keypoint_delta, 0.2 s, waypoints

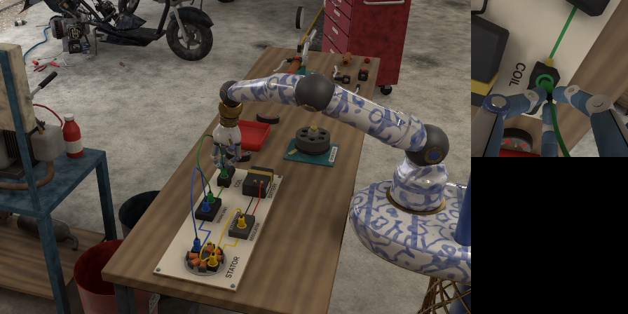R -35 923 1505, -11 99 3, -93 -11 35, 10, tips 0 -13 146, 11 6 147, -12 7 147. Base. Camera 1857, 0 51 86, 100 0 0

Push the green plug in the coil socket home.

R500500500492499504509501497t500504500i495497500m504497500 B500500500
